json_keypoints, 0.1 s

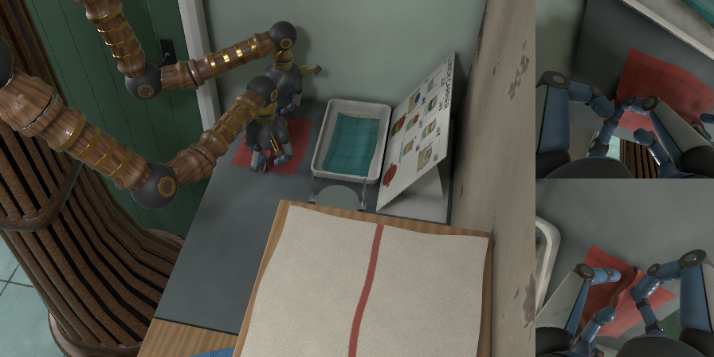R 526 184 839, 1 6 -100, -94 33 1, 32, tips 0 -24 177, 34 0 132, 0 27 179, -34 0 132. L 543 375 861, -5 -2 -100, 89 -45 -4, 0, tips 0 4 175, 34 0 132, 0 -14 179, -34 0 132. Base. Camera 760 -1027 2155, -13 65 -75, 99 13 -6
{"right": {"points": [525.3, 177.1, 958.6, 550.5, 175.5, 838.4, 501.8, 192.8, 839.1], "thumb": [0.0, -24.1, 176.6], "index": [33.9, 0.2, 131.9], "middle": [0.0, 27.2, 179.0], "ring": [-34.2, -0.1, 132.5]}, "left": {"points": [548.8, 377.4, 980.8, 551.8, 370.6, 860.6, 533.9, 379.6, 861.3], "thumb": [0.0, 4.0, 175.1], "index": [34.3, -0.1, 131.8], "middle": [0.5, -14.5, 178.8], "ring": [-34.2, 0.0, 131.8]}, "base": [0.0, 0.0, 0.000]}

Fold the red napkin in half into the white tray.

{"right": {"points": [525.0, 177.7, 950.8, 550.4, 175.6, 830.7, 501.2, 192.5, 831.3], "thumb": [0.0, -24.3, 176.6], "index": [34.0, 0.2, 131.8], "middle": [0.0, 27.3, 178.9], "ring": [-34.3, -0.2, 132.4]}, "left": {"points": [548.9, 377.7, 980.6, 551.9, 370.9, 860.4, 534.1, 379.9, 861.1], "thumb": [0.0, -0.9, 172.1], "index": [34.4, -0.1, 131.8], "middle": [0.8, -7.3, 175.3], "ring": [-34.6, 0.0, 132.5]}}
